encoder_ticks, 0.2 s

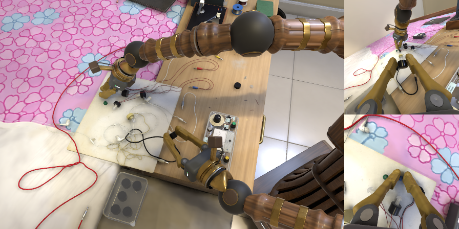R joints 104 18 -37 51 59 -26 147, 632 -607 20, 50 -31 -81, -52 -85 0, 8. L joints 84 -20 64 38 42 -26 52, 539 -321 104, 17 -98 -12, -98 -16 -11, 21. Torso joints 126. Camera 703 -27 731, -26 -47 -84, -88 48 0
3233,2253,1627,2632,2723,1747,3723,8,3001,1821,2773,2481,2522,1754,2635,21,126

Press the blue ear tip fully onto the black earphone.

3231,2254,1627,2630,2722,1746,3724,7,3001,1820,2772,2479,2522,1753,2636,9,126
